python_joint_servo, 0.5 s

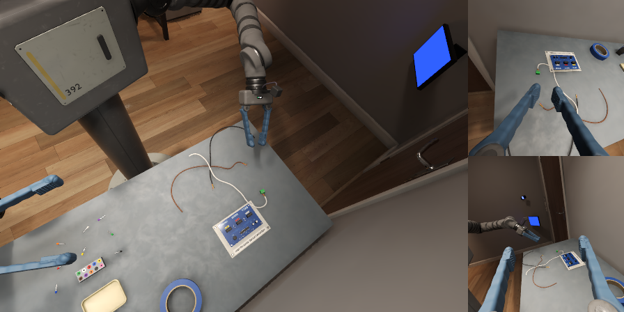R joints -5 23 44 142 -98 101 -60, 337 -235 339, 46 89 -7, 89 -46 -3, 124. L joints 4 72 -17 133 -129 51 3, 470 241 141, 56 -51 -65, -57 -81 15, 23. Camera 574 -141 769, -18 42 -89, 78 62 13
right.servo_j([-0.093, 0.405, 0.766, 2.479, -1.715, 1.760, -1.041])
right.gripper.move(0.124)
left.servo_j([0.064, 1.259, -0.294, 2.325, -2.249, 0.890, 0.051])
left.gripper.move(0.023)

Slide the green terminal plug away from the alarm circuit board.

left.servo_j([0.568, 0.855, -0.752, 2.059, -2.729, 1.449, -0.006])
